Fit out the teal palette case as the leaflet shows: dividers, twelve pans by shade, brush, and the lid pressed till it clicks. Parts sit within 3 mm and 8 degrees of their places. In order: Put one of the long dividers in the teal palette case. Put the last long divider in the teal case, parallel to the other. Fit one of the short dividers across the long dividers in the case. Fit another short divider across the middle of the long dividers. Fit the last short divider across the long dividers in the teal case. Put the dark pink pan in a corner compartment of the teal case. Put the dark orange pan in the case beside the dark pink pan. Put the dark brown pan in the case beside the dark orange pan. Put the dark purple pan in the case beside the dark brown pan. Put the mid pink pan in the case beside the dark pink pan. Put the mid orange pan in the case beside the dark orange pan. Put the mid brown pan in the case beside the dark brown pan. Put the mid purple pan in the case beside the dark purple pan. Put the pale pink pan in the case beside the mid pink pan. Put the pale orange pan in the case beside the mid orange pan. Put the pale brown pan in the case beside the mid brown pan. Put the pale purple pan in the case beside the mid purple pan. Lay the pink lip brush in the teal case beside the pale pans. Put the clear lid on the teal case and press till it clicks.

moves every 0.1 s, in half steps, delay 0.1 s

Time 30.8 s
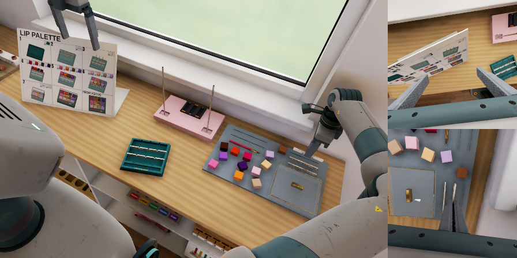C549 R614684378502600501550499587003e604608292 L409627451500600500589500455128e346583398

R413486391497520503500e530488404
R401494401499522504500e522490422
R385496424499524504500
R373498446497528503500
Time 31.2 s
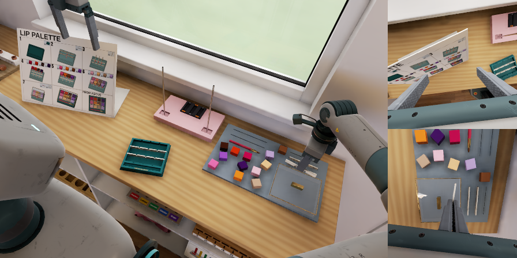C549 R601682363501600501559499581003e609607279 L409627451500600500589500455128e346583398

R363500470499530501500
R361500490499530501500
R359500507499530501500
R359500518500530503500e477494580
